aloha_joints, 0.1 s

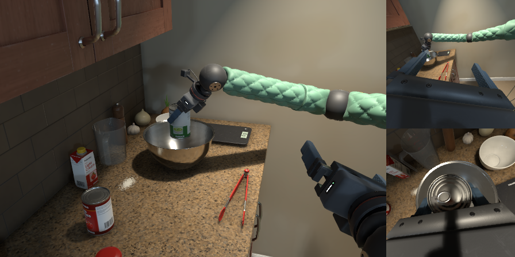R joints 68 51 -55 91 47 -78 -135, 979 -434 1103, 65 -14 -75, -21 -98 0, 74. L joints 32 34 -3 141 -80 65 -33, 524 121 1290, 17 -98 -7, -90 -12 -43, 110. Torso joints 689. Camera 620 594 1553, 26 -87 -42, -96 -28 -1
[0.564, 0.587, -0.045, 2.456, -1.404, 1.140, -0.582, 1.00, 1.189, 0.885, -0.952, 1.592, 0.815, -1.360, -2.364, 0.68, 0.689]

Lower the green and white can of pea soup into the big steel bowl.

[0.564, 0.586, -0.045, 2.457, -1.405, 1.140, -0.581, 1.00, 1.141, 0.884, -0.965, 1.587, 0.785, -1.309, -2.345, 0.59, 0.689]
